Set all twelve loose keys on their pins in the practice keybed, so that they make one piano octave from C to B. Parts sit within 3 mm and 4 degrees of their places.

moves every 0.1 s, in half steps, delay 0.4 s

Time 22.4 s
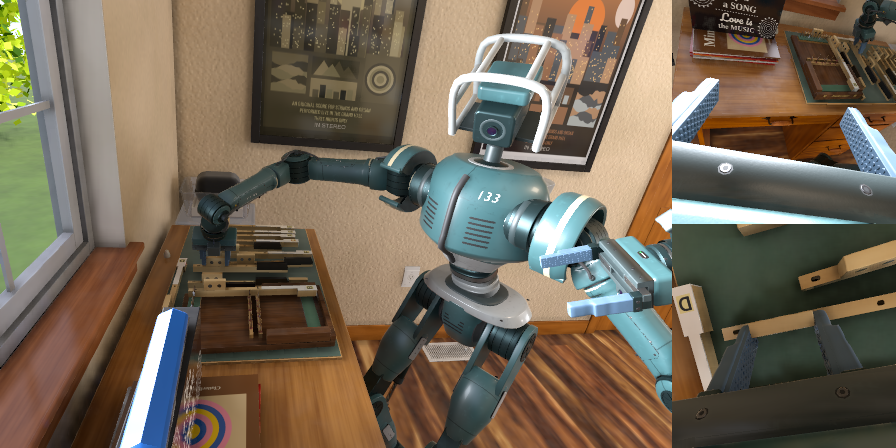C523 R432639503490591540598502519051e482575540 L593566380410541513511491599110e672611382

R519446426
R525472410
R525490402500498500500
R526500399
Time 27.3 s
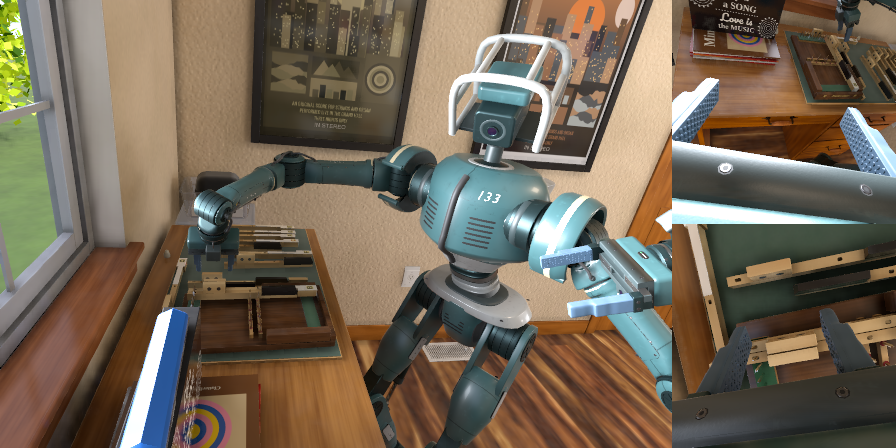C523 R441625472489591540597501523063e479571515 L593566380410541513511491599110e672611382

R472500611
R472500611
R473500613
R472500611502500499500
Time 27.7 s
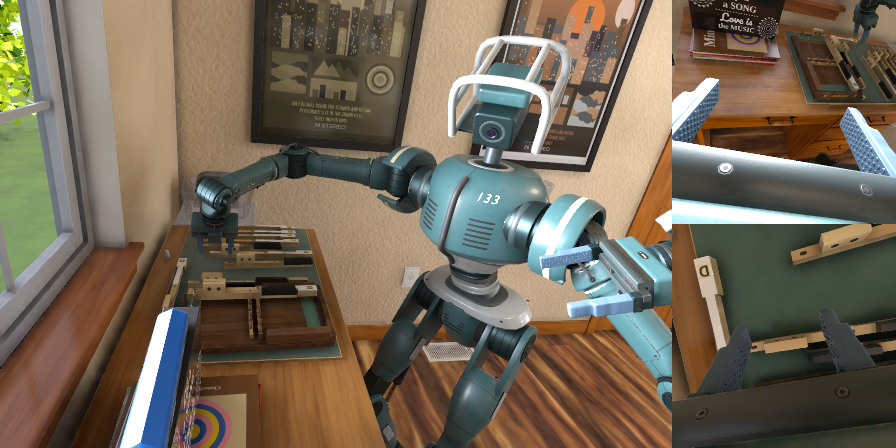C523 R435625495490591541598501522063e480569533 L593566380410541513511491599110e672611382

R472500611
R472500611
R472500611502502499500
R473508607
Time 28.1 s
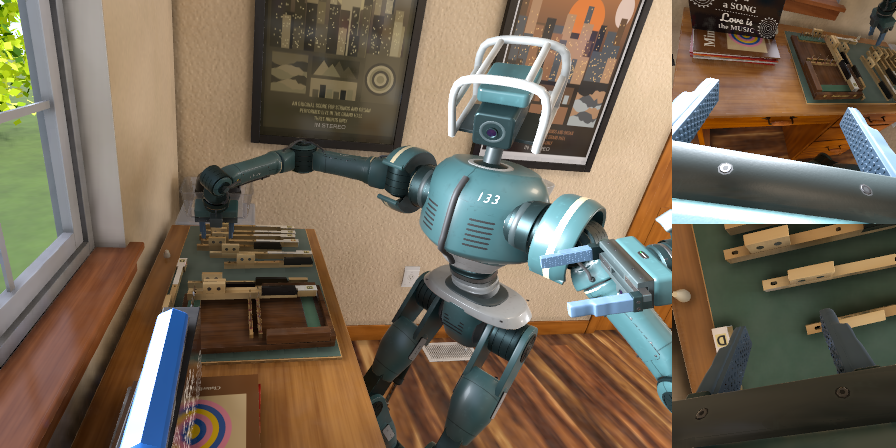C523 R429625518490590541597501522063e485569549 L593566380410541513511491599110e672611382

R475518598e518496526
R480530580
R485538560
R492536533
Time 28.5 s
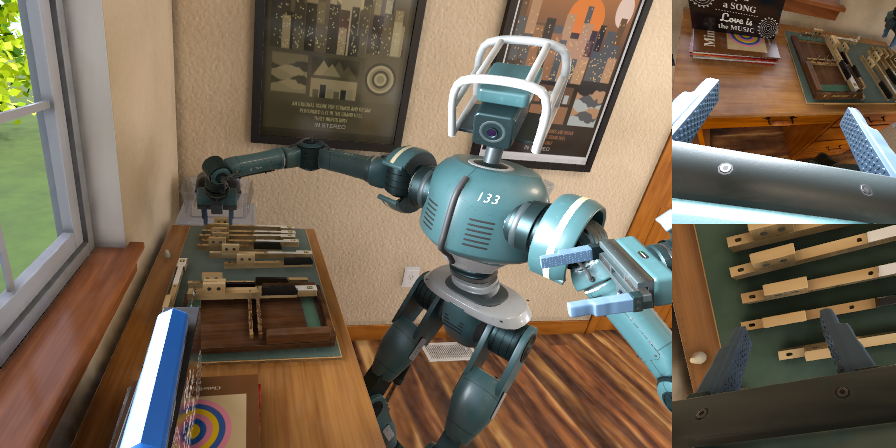C523 R424625541491590542598500522063e490569559 L593566380410541513511491599110e672611382

R496524516
hold
hold
hold
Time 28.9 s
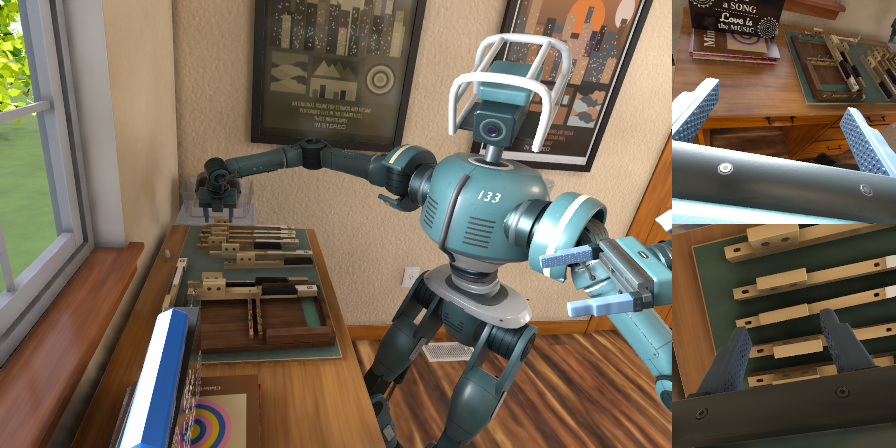C523 R420632557491590543598500522063e493569563 L593566380410541513511491599110e672611382

hold
R500508500
R498516499
R498524499498498501500
R499528498
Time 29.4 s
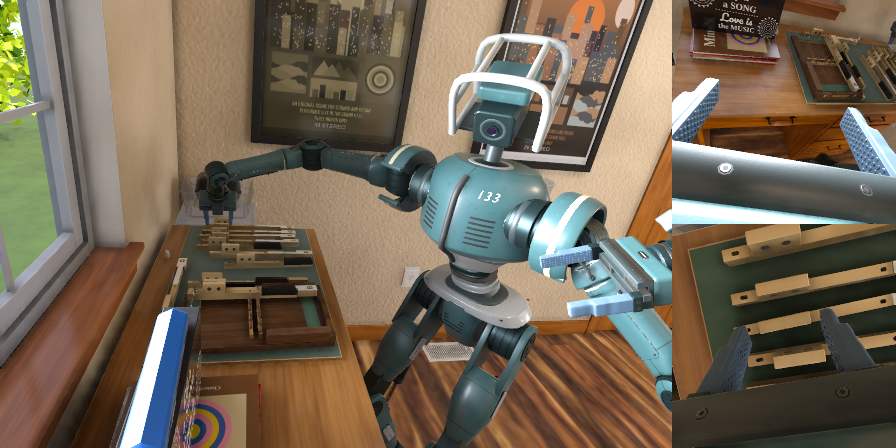C523 R420634557491590543598500522063e493570563 L593566380410541513511491599110e672611382

R501528502
R500526500
R500518500
R500510500
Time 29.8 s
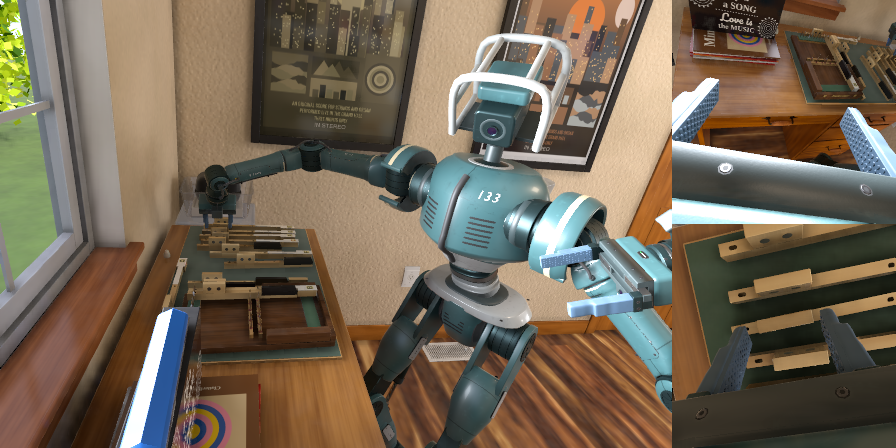C523 R419637557490590542597500522063e492570562 L593566380410541513511491599110e672611382

R500504500
hold
hold
R500500500501500502477
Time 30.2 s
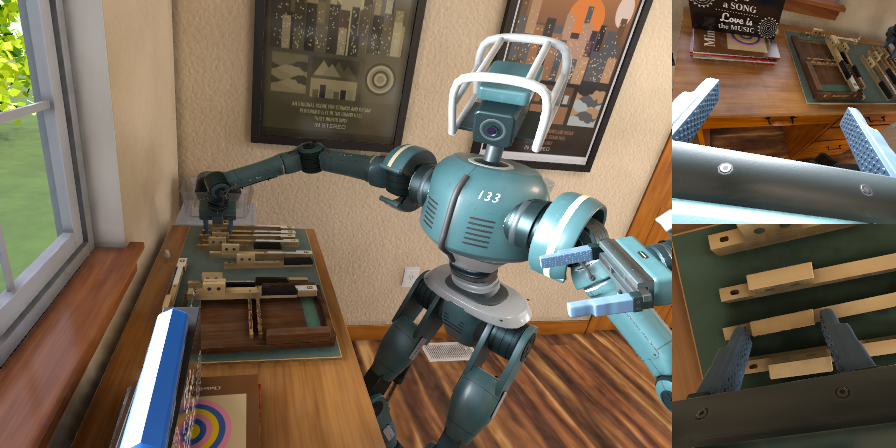C523 R419642557490590542597500522063e492572561 L593566380410541513511491599110e672611382

hold
hold
hold
hold
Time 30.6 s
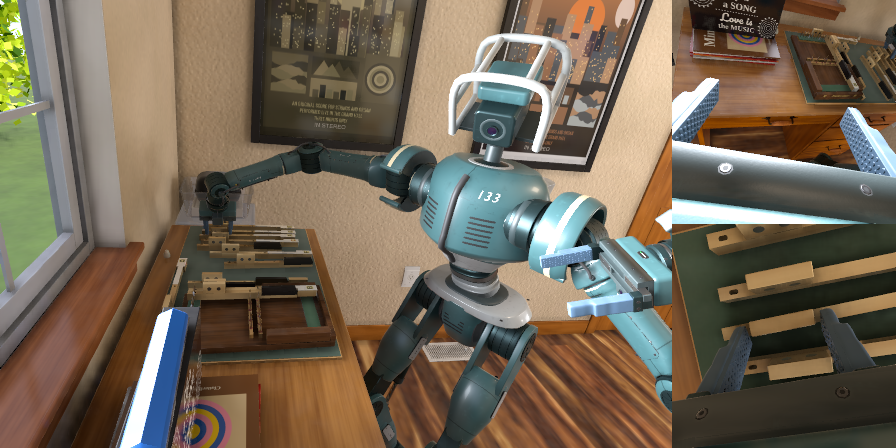C523 R419642557490590542597500522063e492572561 L593566380410541513511491599110e672611382

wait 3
R500488500
R500472500
R501446498
R502426493
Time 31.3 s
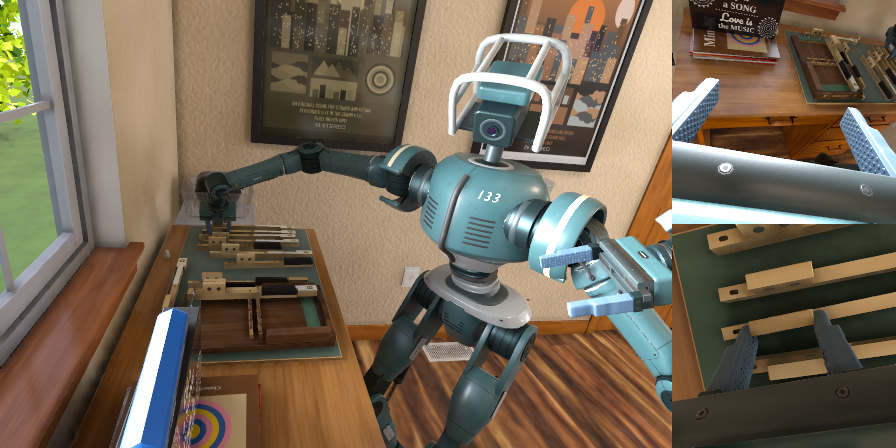C523 R419642557489590542597501522051e492572562 L593566380410541513511491599110e672611382

R504414478
R510416460
R516432436
R521454418
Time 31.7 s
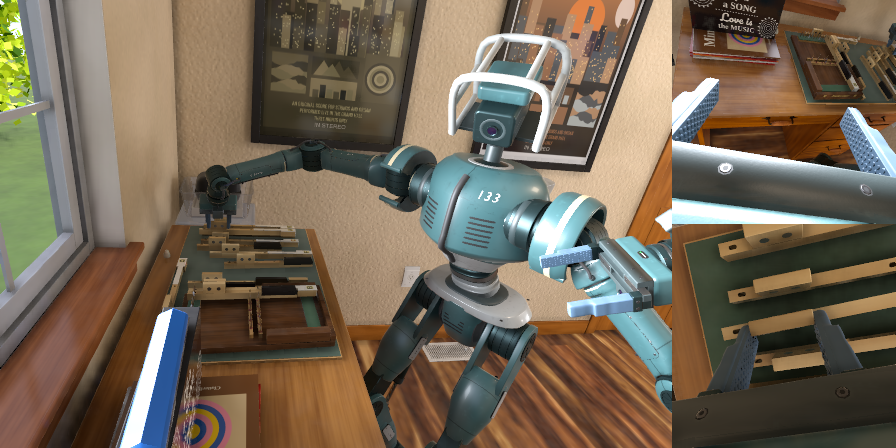C523 R419635557489590542597502522051e493570563 L593566380410541513511491599110e672611382

R524476404
R526492398e474492459 Le500502500
R527500393
R527500393
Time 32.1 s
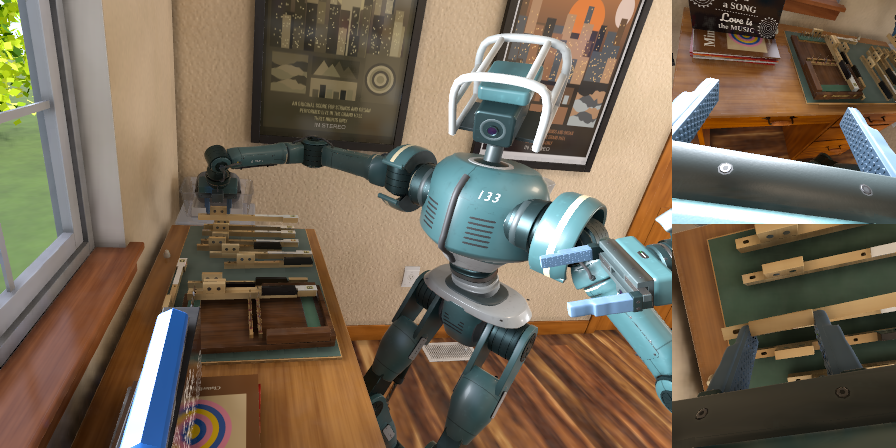C523 R422619547489590542597502522051e493568563 L593566380410541513511491599110e672611382

R527502393
R525502396
R527500395502500499500
R527500395
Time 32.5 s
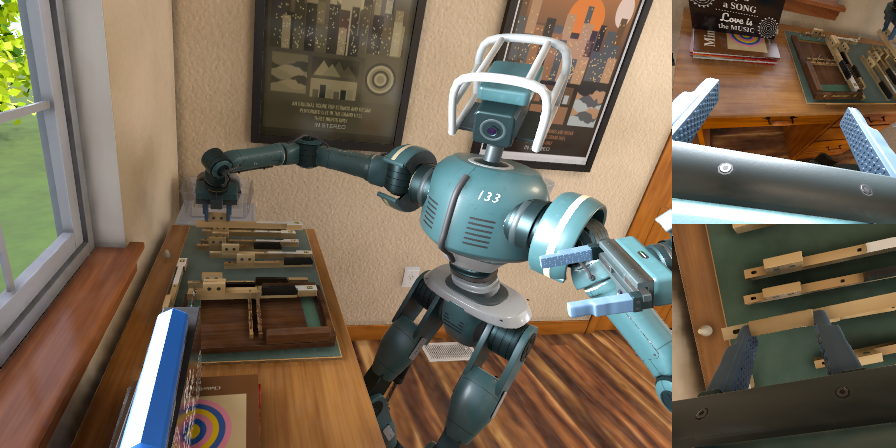C523 R427617526489590542597502522051e488567556 L593566380410541513511491599110e672611382

R527500393
R525500394
R525500396e486496417
R527500395e493486413 Le500502500
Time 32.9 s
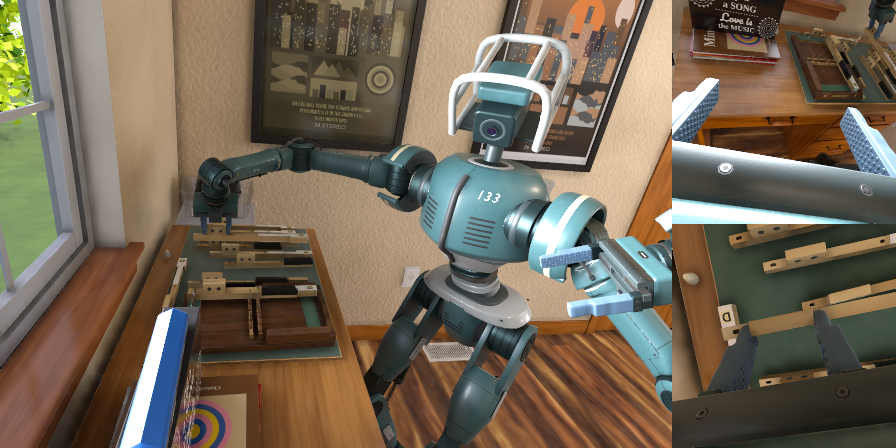C523 R433617504489590543597501522051e483567544 L593566380410541513511491599110e672611382

R527500395e499480411
R526502398e504482410
R521506411e506490417
R518510429e510496429 Le503498503
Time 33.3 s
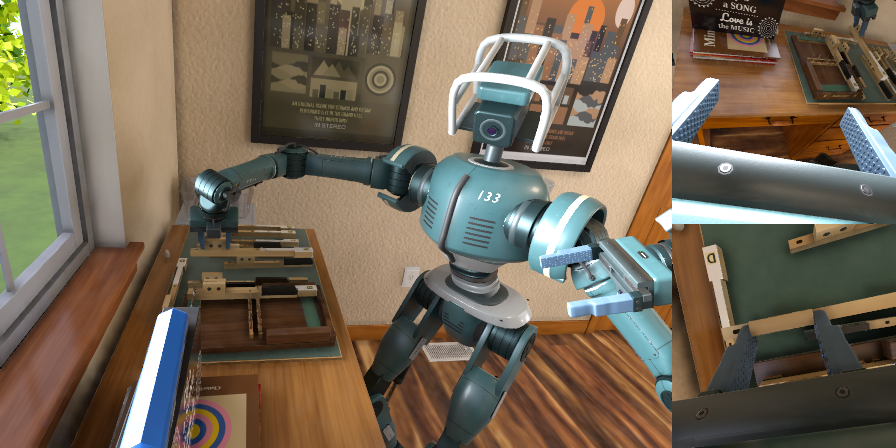C523 R438617482489590543598501522051e479567527 L593566380410541513511491599110e672611382

R512514451
R507512471
R502502485
R503502495
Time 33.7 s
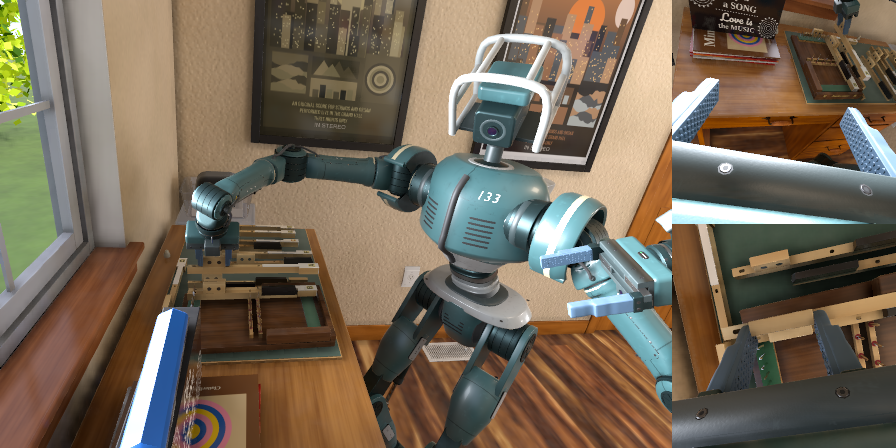C523 R443618462489590543597501522051e480564509 L593565380410541513511491599110e672611382

hold
hold
hold
hold
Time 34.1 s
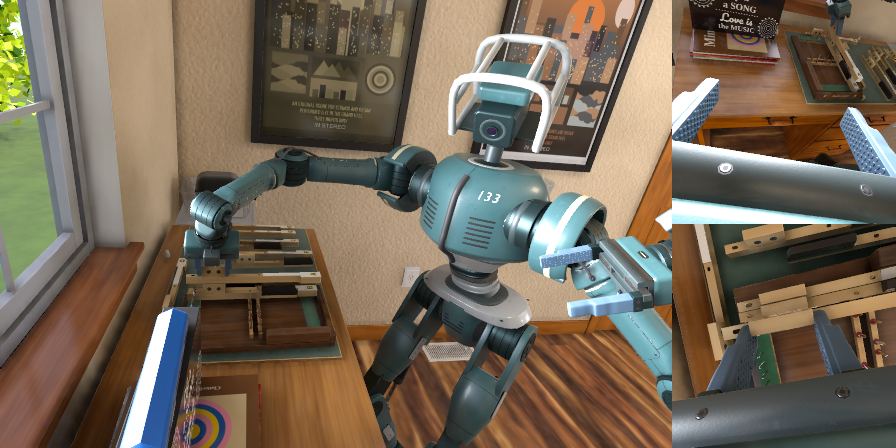C523 R444620456489590543597501522051e481565501 L593566380410541513511491599110e672611382

R499504502
R499512502
R499520502
R499522502
R501522502
R501520502
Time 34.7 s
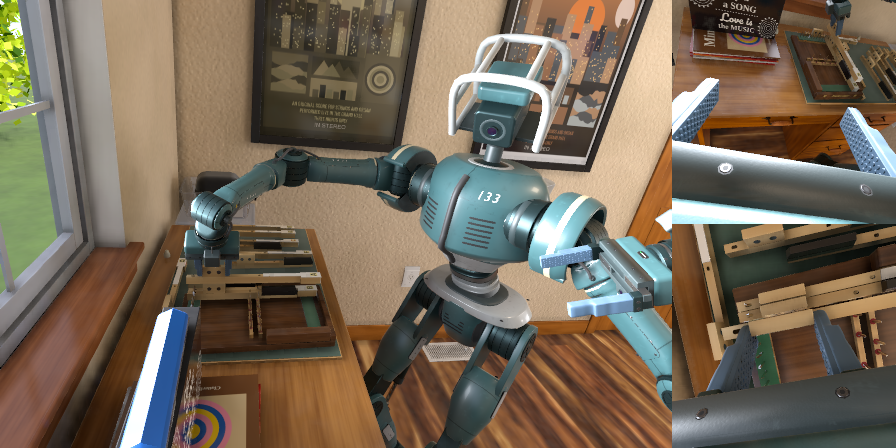C523 R444620456489590543597501522051e481565501 L593566380410541513511491599110e672611382

R500518500
R500518500
R500522500502498499500
R500524500
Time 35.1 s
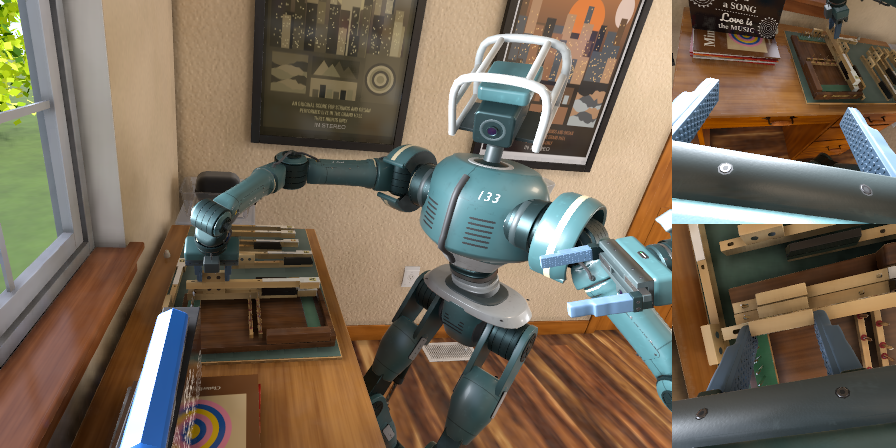C523 R444625457489590543597501522051e481567501 L593566380410541513511491599110e672611382

R500524500500500500500
R502522499
R502518499
R500512500
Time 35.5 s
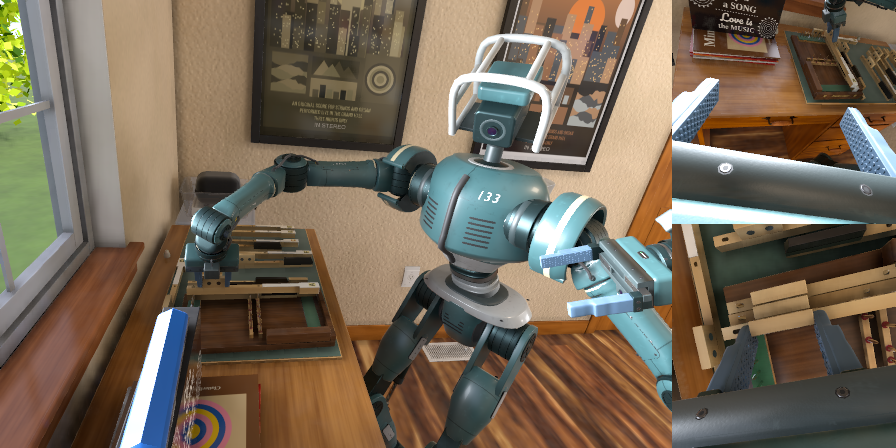C523 R444629457489590543597501523051e481569501 L593566380410541513511491599110e672611382

hold
hold
hold
R500500500500500500512
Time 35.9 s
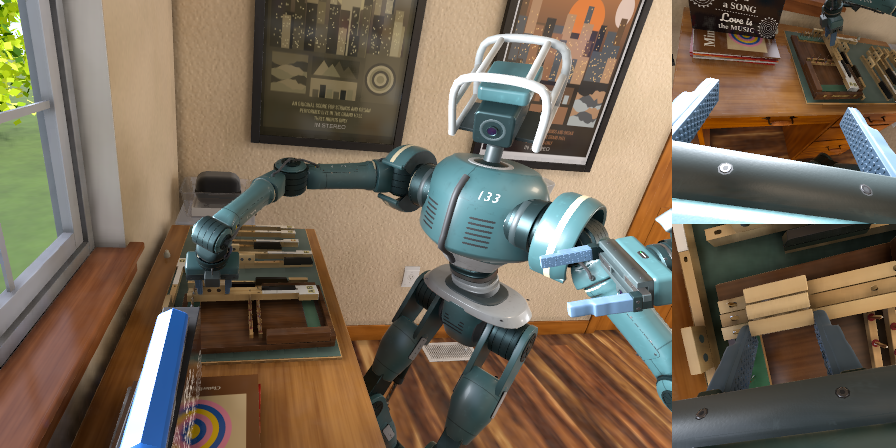C523 R444634457489589543597501523051e481571500 L593566380410541513511491599110e672611382

hold
hold
hold
hold
hold
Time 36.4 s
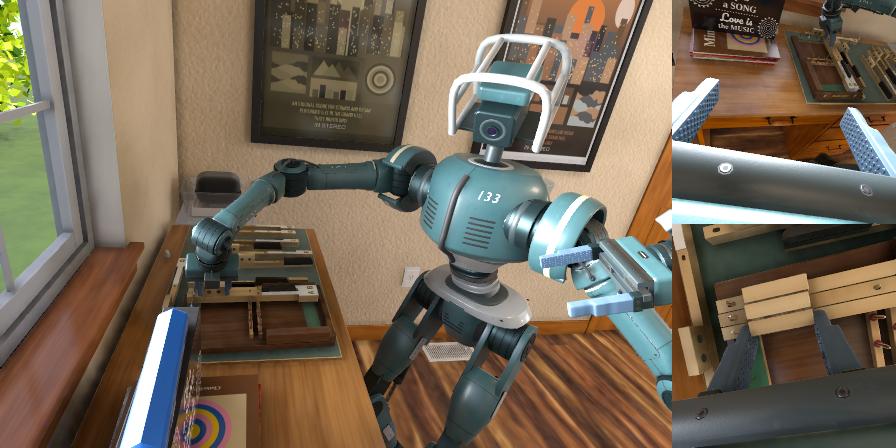C523 R444634457489590543597501523054e481571500 L593566380410541513511491599110e672611382

R500488500
R500474500
R498458509
R496454522
R487466545
R482484563
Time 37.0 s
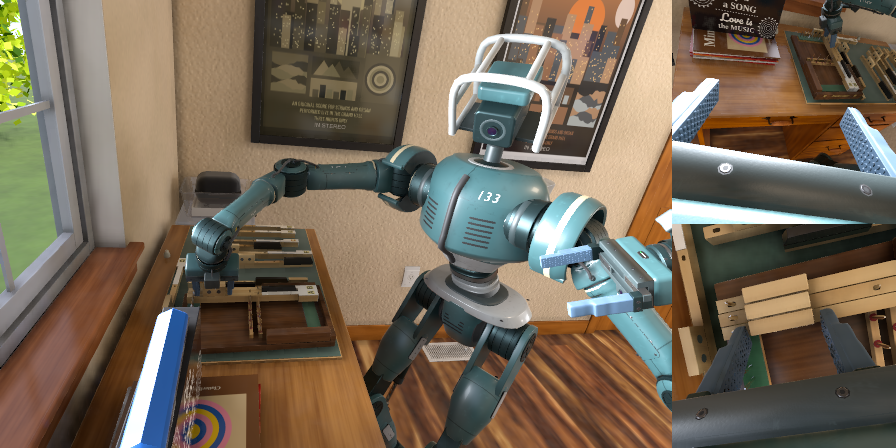C523 R444634457489589543597501523063e481571501 L593566380410541513511491599110e672611382

R478498587500502500500
R474500601
R471500607499502498500
R471500607
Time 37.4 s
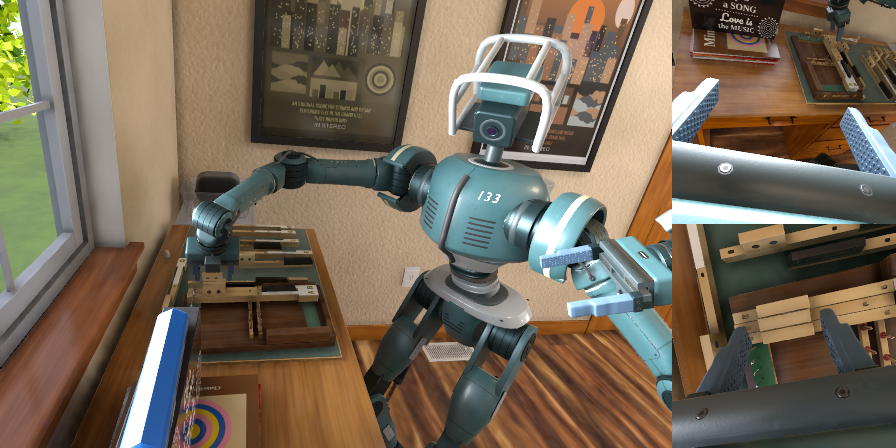C523 R443625461489590543597501523063e480567506 L593566380410541513511491599110e672611382

R472500609
R472500609
R472500609500502500500
R473500607
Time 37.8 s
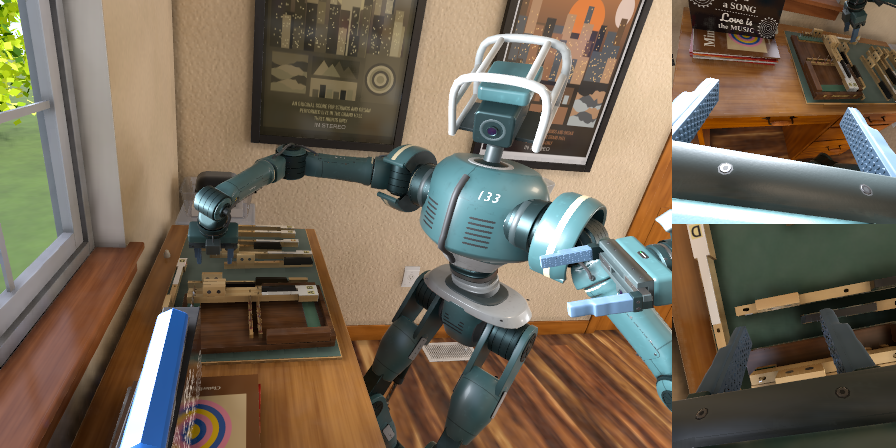C523 R438625481489590543598501522063e479566523 L593566380410541513511491599110e672611382

R471500607
R471500605499502498500
R472506603
R476514596
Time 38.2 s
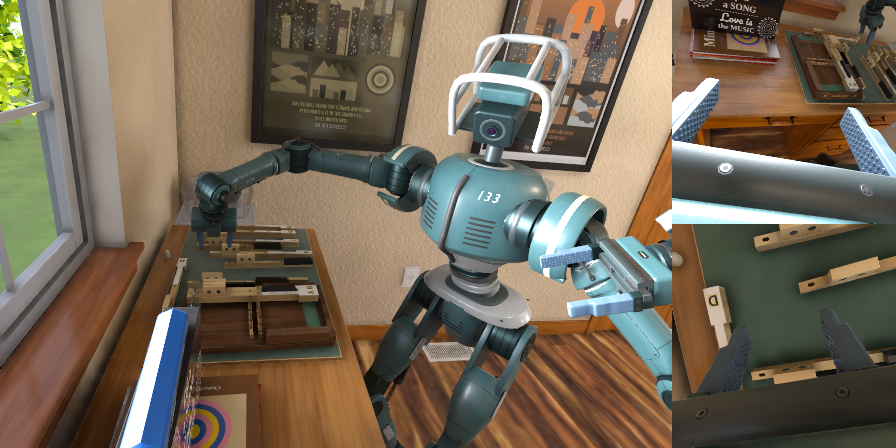C523 R432625504490590543598501521063e482566540 L593566380410541513511491599110e672611382

R481528576
R486536556e507502517
R490532532
R495520514
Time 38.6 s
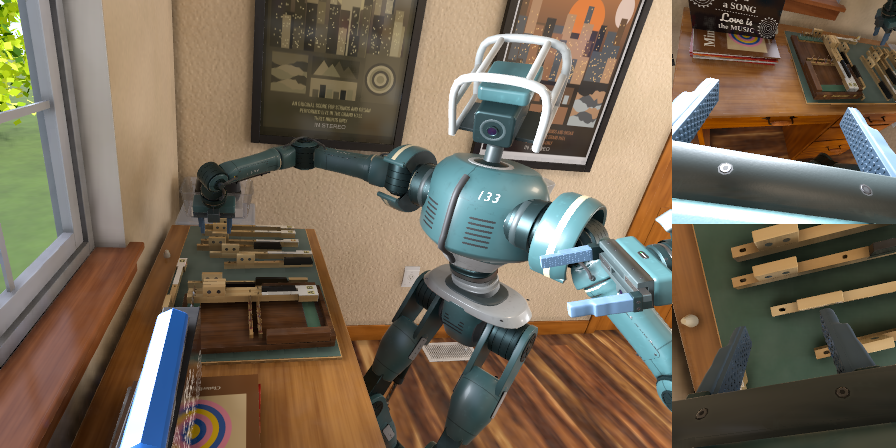C523 R426625526492590542598500520063e487567552 L593566380410541513511491599110e672611382

R499510502
hold
hold
hold
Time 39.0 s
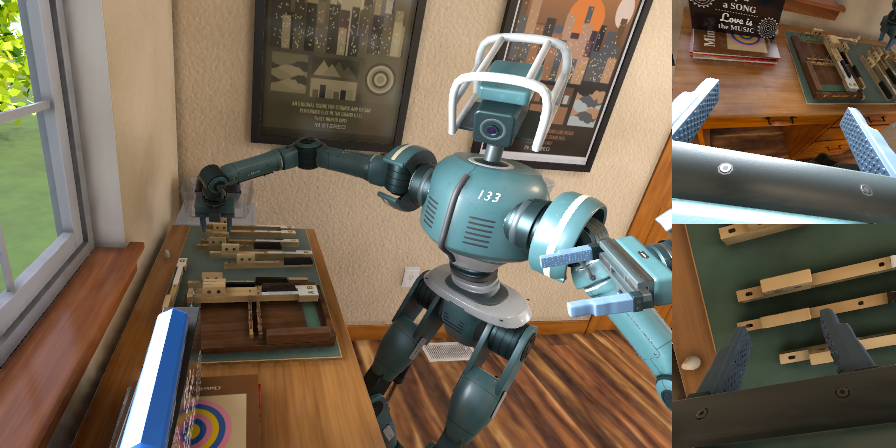C523 R423632538492590542598500520063e489568557 L593566380410541513511491599110e672611383

R502508499500502500500
R500516500498502501500
R500526500
R500532500499500502500
R502534501
